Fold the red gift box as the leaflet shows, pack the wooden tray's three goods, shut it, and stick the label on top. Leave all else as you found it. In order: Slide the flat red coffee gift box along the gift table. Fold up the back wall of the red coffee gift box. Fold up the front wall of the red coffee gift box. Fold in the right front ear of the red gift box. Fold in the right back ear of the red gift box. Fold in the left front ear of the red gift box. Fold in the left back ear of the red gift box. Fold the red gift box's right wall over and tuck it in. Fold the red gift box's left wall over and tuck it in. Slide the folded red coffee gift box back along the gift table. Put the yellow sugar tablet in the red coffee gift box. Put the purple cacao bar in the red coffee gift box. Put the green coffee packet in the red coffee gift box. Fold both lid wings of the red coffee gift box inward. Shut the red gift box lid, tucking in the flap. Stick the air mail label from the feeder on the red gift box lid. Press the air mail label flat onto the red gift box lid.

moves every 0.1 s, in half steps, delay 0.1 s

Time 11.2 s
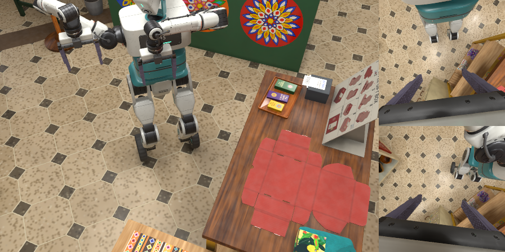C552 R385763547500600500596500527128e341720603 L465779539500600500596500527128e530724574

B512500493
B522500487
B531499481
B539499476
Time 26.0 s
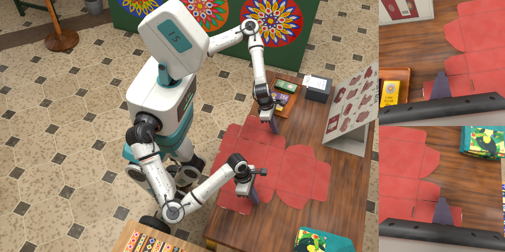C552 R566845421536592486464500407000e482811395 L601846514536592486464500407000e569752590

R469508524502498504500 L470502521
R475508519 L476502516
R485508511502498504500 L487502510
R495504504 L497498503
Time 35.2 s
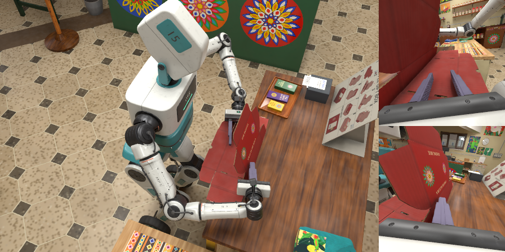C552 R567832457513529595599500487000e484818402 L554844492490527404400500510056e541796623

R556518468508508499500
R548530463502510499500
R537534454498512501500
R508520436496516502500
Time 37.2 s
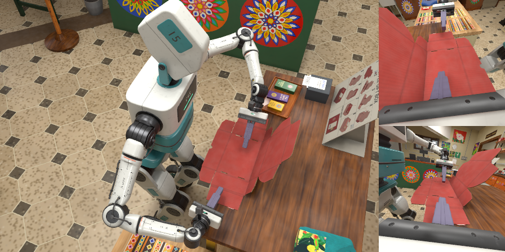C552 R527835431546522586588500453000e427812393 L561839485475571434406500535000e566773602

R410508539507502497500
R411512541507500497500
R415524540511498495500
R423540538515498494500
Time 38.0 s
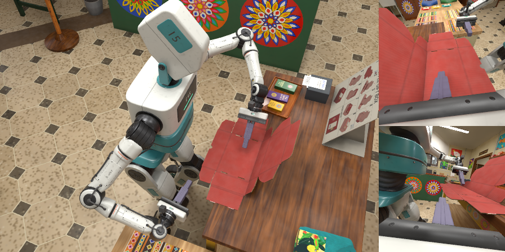C552 R497849448548501588588500452000e402814414 L561839485475570434406500535000e566773602

R538544549509502496500
R560514562502504499500
R571500566500508500500
R571496568500508500500
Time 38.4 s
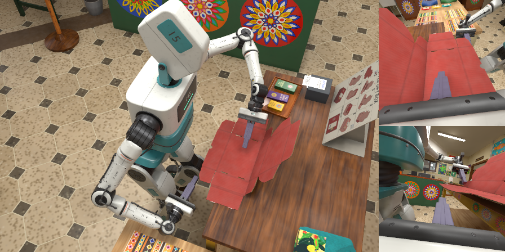C552 R507857460550493586586500450000e409826422 L561839485475570434406500535000e566773602

R571496568500508500500
R567496563500508500500
R543496541
R516498513
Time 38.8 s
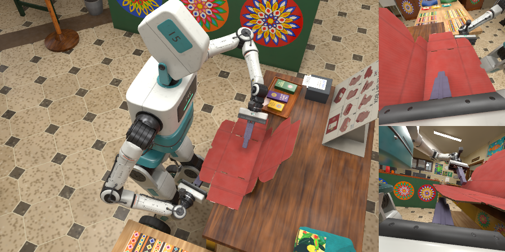C552 R522855474554492584584499445000e415833429 L561839485475570434406500535000e566773602

hold
hold
hold
hold
L498520501500502500500
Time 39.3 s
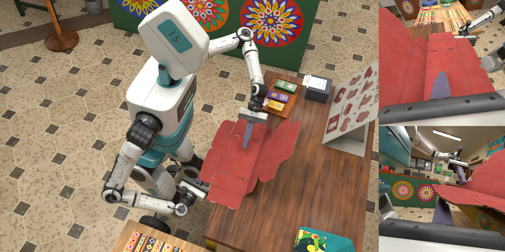C552 R522856475555493583584500445000e416834429 L561839485475570434406500535000e566773602

L496538500500506500500
L496542500
L498536501
L499528503
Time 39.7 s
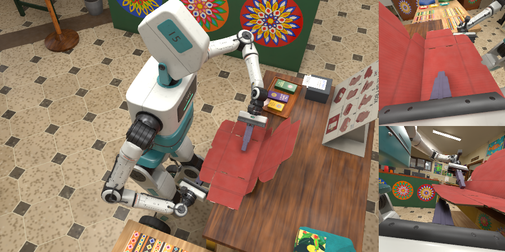C552 R522856474555493583583500445000e416834429 L560844485473570434407500538000e566776601

R499498503501502502500
R489478509499504503500
R480454515497506503500
R489444515485508511500
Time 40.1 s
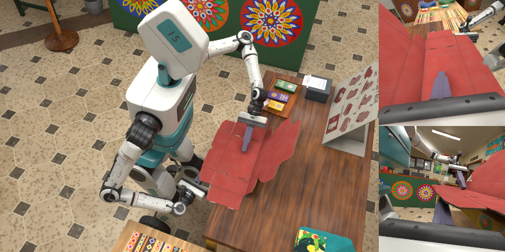C552 R521853475556494582583500444000e413832430 L561844484474569432407501538000e566777601

R503442512475510519500
R518442512472510522500
R530446509472510522500e518456408
R543450504475508519500e552476411
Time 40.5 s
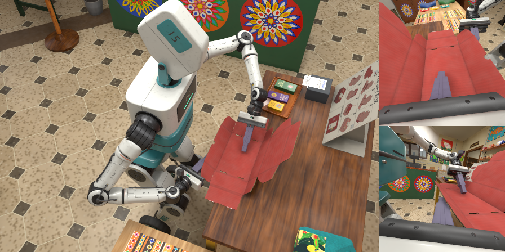C552 R521842478561515578578501438000e405821419 L561844484474569432407501538000e566777601

R556456499479508517500e577506436
R563470489486508512500e580528469
R560484484494506507500e565530490
R555502482
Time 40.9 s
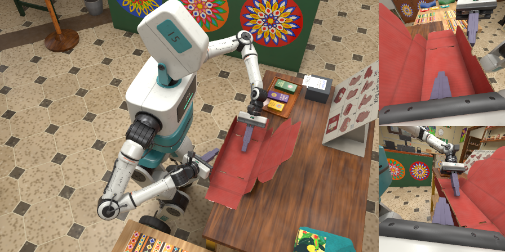C552 R531833478562535570575500434000e420821405 L561844484474568432407501537000e566777601

R552516479
R539516484
R522508491
hold
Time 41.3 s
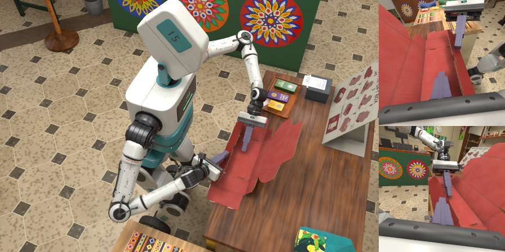C552 R540834475562536569574500433000e429825404 L561844484474569432407501537000e566777601

hold
hold
hold
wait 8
R484502504
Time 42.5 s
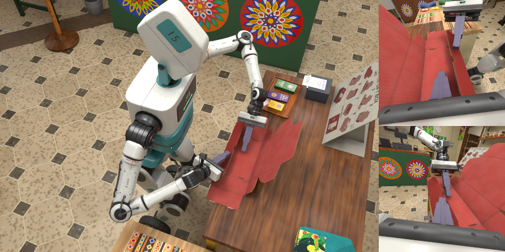C552 R541834475563536569574500433000e429825405 L561844484474569432407501537000e566777601

R457494516
R437504515501498502500
R432518502499492503500
R433530489499488503500
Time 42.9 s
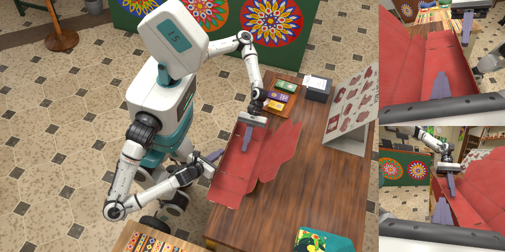C552 R533833477563536569574500433000e421821404 L561844484474568432407501537000e566777601

R433536478499486503500
R442534464495480504500
R454526447490474506500
R463518435488470507500
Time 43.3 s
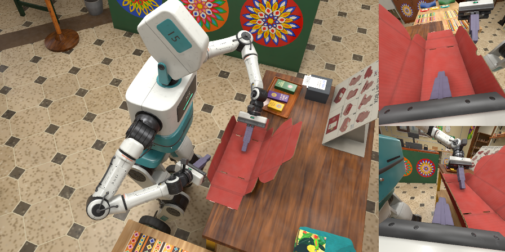C552 R518839472554538575582500442000e410806399 L561844484474568432407501537000e566777601

R465514430487466510500
R476508447490474506500
R490504476495488504500
hold
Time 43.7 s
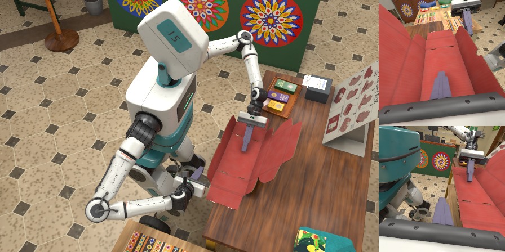C552 R511842460536547581591500460000e414799393 L561844484474568432407501537000e566777601

hold
hold
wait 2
R504502498
hold
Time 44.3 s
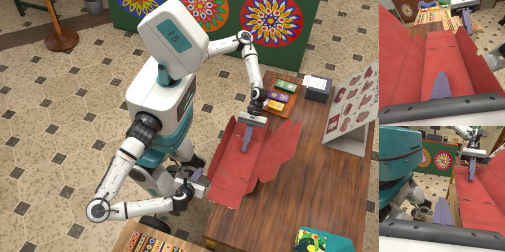C552 R510842458533548581593500462000e414799392 L561844484474568432407501537000e566777601

hold
R506500498
R525496487
R546494475500502500500
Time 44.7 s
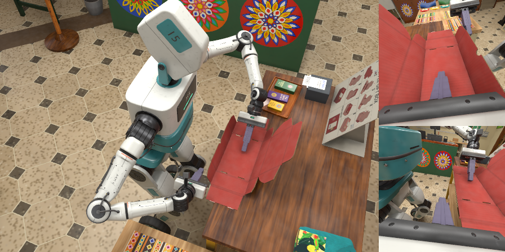C552 R511842458533548581593500462000e415799392 L561844484474569432407501537000e566777601

R555490466
R555484466
R560484477
R563484491
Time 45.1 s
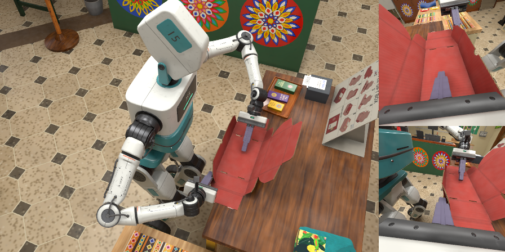C552 R521840452533548581592500462000e424803389 L561844484474569432407501537000e566777601

R563488511
R557492528
R544496544
R527502556
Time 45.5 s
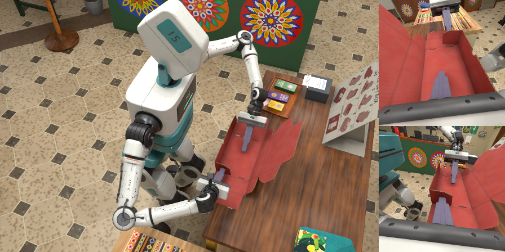C552 R535837455533548581592500462000e437811390 L561844484474569432407501537000e566777601

R506508560
R488512555
R488510533
hold
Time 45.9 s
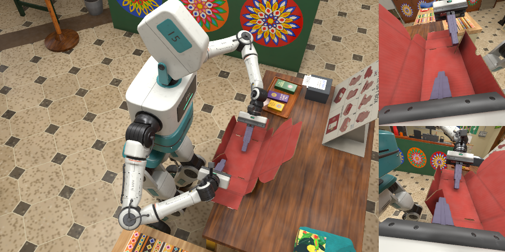C552 R535838467534548581592500461000e441816392 L561844484474569432407501537000e566777601

hold
hold
hold
R504500494
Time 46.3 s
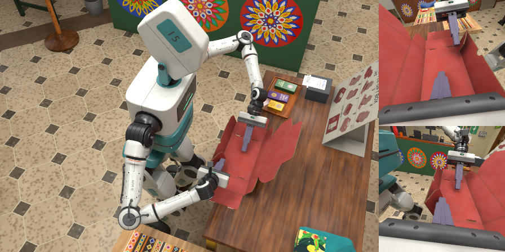C552 R535839468534548581592500461000e441816392 L561844484474569432407501537000e566777601

R519492468
R533484439500502500500
R534490421500506500500
R528502411500508500500
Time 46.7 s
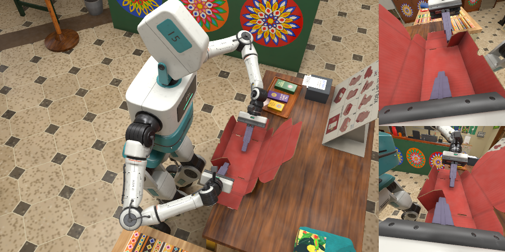C552 R539836459535548580592500460000e443815391 L561844484474568432407501537000e566777601

R518506406500508500500
R509504406500510500500
R517504411498512501500
R532506415498514501500
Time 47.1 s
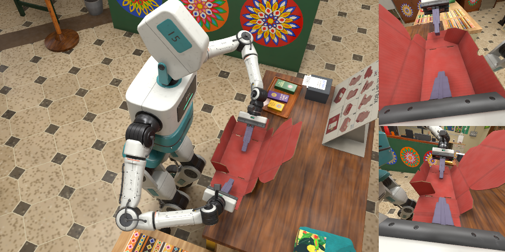C552 R542837440540548578589500455000e441811389 L561844484474568432407501537000e566777601

R549508419500514500500
R562510429501514502500
R579512456500512500500
R587514486498510501500
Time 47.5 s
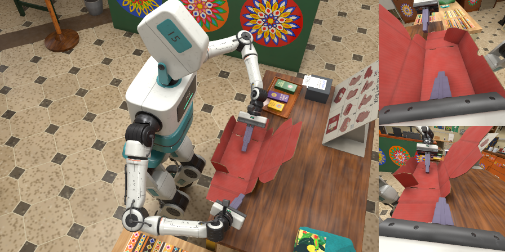C552 R554838421548548573583500445000e447811388 L561844484474569432407501537000e566777601

R574514517
R552514541
R534514557
R521510561500500500500
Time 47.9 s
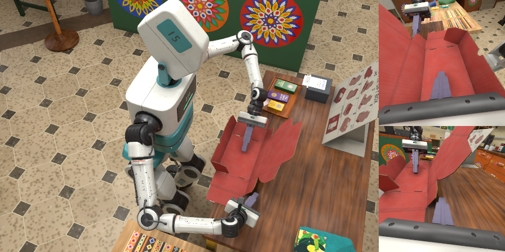C552 R568841427550548572582500443000e460815391 L561844484474569432407501537000e566777601

R488496540e485512506
R455482521500498500500
R439480525
R441478531
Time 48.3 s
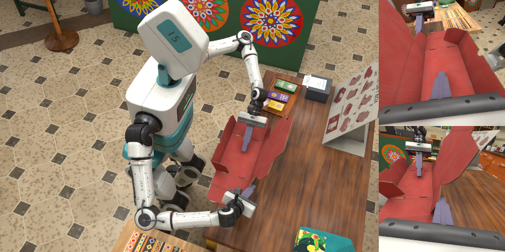C552 R563839435550549572582500443000e457817392 L561844484474568432407501537000e566777601

R456482544
R472486559
R495494567
R518504564
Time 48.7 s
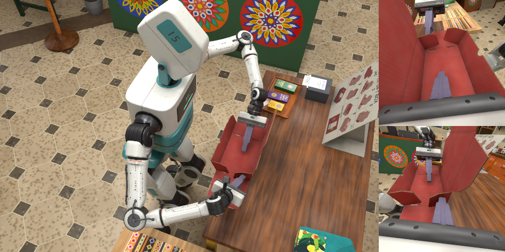C552 R555835446550549571582500443000e447815390 L561844484474568432407501537000e566777601

R541514552
R550520538
R535516518
hold
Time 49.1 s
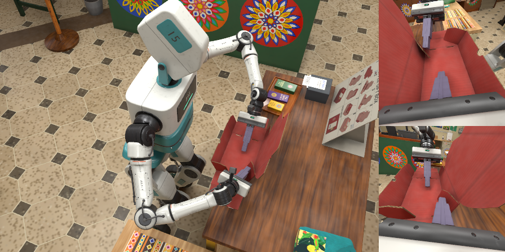C552 R563838456550548572582500443000e456819394 L561844484474569432407501537000e566777601

hold
R502502499
hold
hold
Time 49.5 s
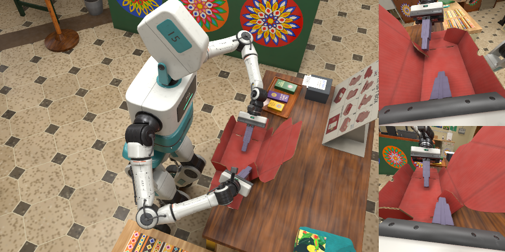C552 R563838456550548572582500443000e457820395 L561844484474569432407501537000e566777601

hold
R481490501500492500500
R461480505496484502500
R458490528490480506500
R461508553481478512500
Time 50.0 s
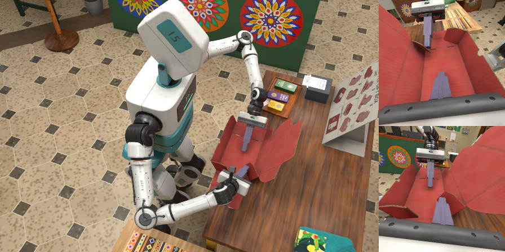C552 R559836456545550574586499448000e456818393 L561844484474569432407501537000e566777601

R467516561474480515500
R474518558471486514500
R483522548480494508500
R489528537489498505500 L498522510
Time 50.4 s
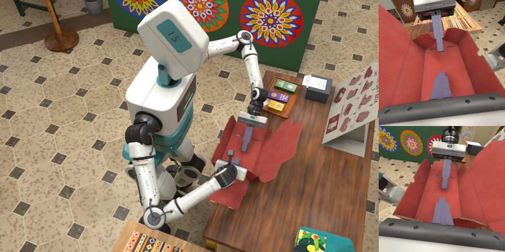C552 R551838469530566569592500461000e466816393 L561844484474569432407501537000e566777601

R496530521 L502490514
R500530506499500503500 L505450524505500502500
R498528501 L502412536487502510500
R498524501 L491406558471504519500e445500577
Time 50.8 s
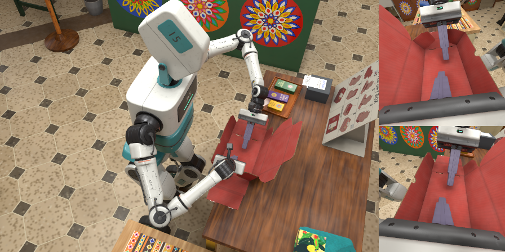C552 R550844474527571565592500461000e468818395 L561840487473570434407500537000e565775604

R497528499 L490426580468506522500e430502587
L486446597470504521500
R496528495 L483468605473504518500
L479486611477504514500
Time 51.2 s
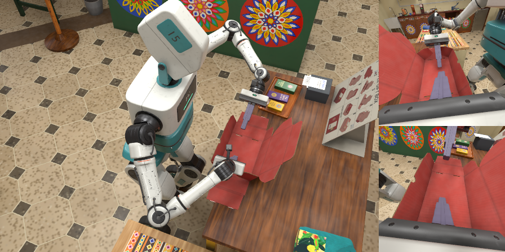C552 R550844475529569567592499461000e467818395 L559824501463552423409495540000e550775622

L477504611483502511500
L473518608488502507500
L469534604493500503500
L463550589
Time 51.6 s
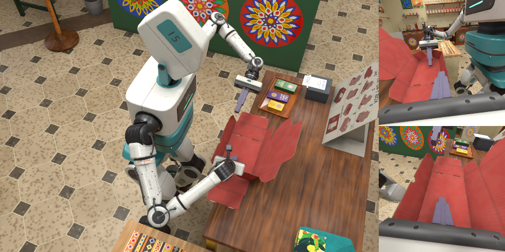C552 R550844475529569567592499461000e467819395 L553823528458535416410494542000e532771634

L458568539506498493500
L457578485514496488500
L463564437518498486500
L477544412516498487500
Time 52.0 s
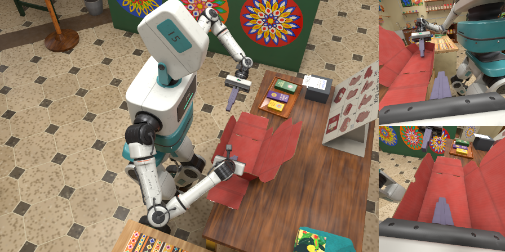C552 R550844475529569567592499461000e467819395 L544836538462540416408497540000e525768637

L492522438510498492500
hold
L502500499
hold
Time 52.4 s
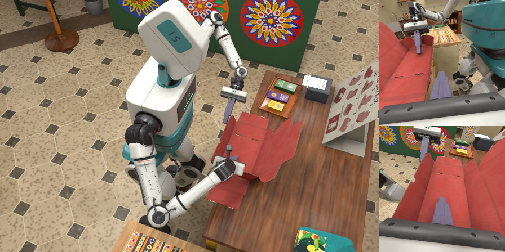C552 R550844475529569567592499461000e467819395 L541842525466548419408500539000e530772635

hold
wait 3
L504502498
hold
hold
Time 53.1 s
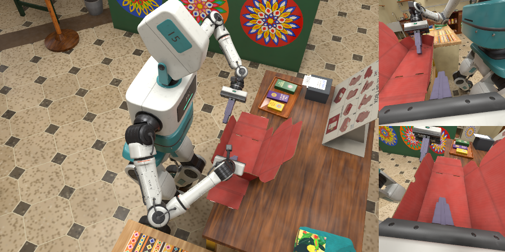C552 R550844475529569567592499461000e467819395 L541842525466548419408500539000e530772635

hold
L530492500
L559482497500498500500
L569482483
L562484468
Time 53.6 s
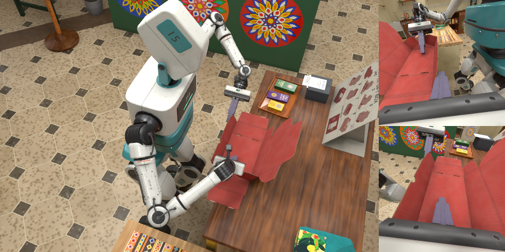C552 R550844475529569567592499461000e467819395 L547840525466548419408500538000e532773634

L549486452
L531488439e549512467
L505496433
L484502435
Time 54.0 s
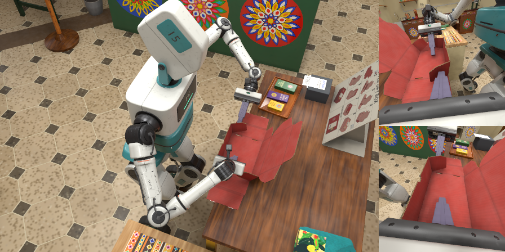C552 R550844475529569567592499461000e467819395 L557837515466548419408499539000e542776628

L460510450
L451512464
L466508481
L489504494500500500500
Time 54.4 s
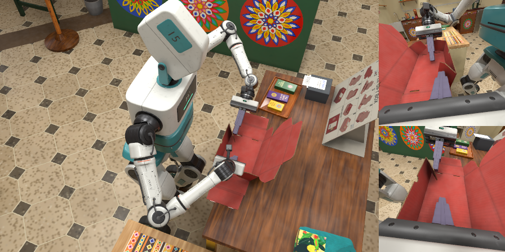C552 R550844475529569567592499461000e467819395 L550838504467548419408500538000e547779624

hold
hold
hold
L507500501
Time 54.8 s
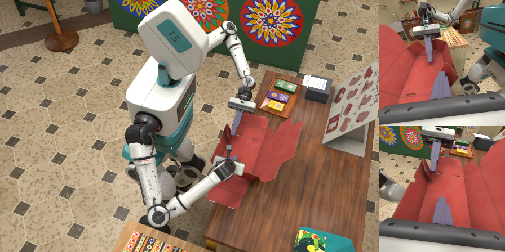C552 R550844475529569567592499461000e467819395 L549839503467548419408500538000e547779624

L535492511
L567484522500498500500
L583490533500494500500
L582502542500492500500
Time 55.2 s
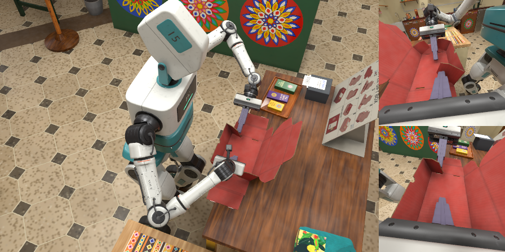C552 R550844475529569567592499461000e467819395 L558836507468548419407500537000e547778624

L576504553500492500500
L573502561500490500500
L576504553500486500500
L584506537500486500500
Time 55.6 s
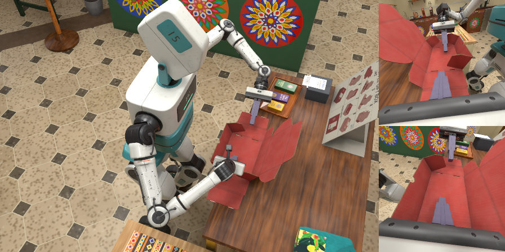C552 R550844475529569567592499461000e467819395 L575837519474548416405500530000e545777626

L591508521502486499500
L593508505502486499500e533508471
L587510475500488500500e545512458
L572514449500492500500e548516450
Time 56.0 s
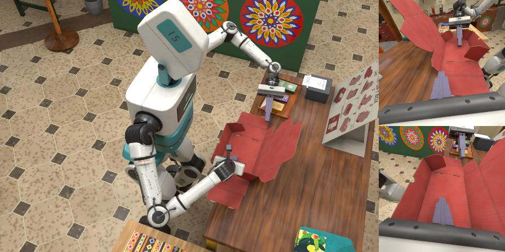C552 R550844475529569567592499461000e467818395 L592838523482549415402500521000e548779623

L541516436
L509514433
L486514434
L474510442
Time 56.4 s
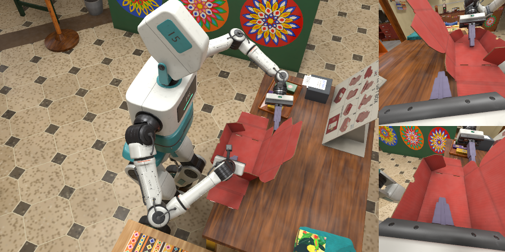C552 R550844475529569567592499461000e467819395 L601841509484548414402500518000e557782613

L464494480
L461480520
L472486522
hold
